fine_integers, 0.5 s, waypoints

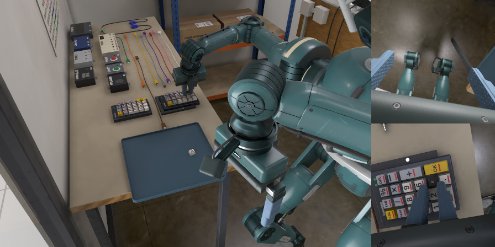R 236 -541 845, -8 -33 -94, -97 24 0, 14. L 479 41 1047, 0 0 -100, 0 -100 0, 110. Base. Camera 714 264 1465, -38 -67 -64, -85 53 -4
23610,-54097,84517,17569,-22481,3060,1384,47904,4124,104730,31415,22,14,11000,0,0,0

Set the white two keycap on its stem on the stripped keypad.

23589,-54095,84455,17481,-22551,2997,2884,47911,4116,104716,31416,23,10,11000,-50,-16,-1
